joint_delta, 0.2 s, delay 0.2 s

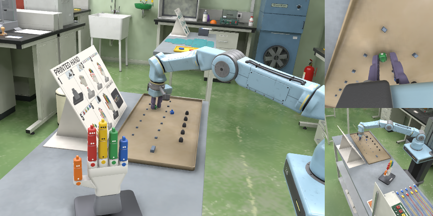R joints 28 73 -6 35 -17 77 -14, 700 -374 920, 9 -7 -99, -63 -77 0, 23. Torso joints 583. Base. Camera 454 917 1430, 15 -92 -37, -98 -18 7

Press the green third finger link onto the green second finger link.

R501498500505501497500477
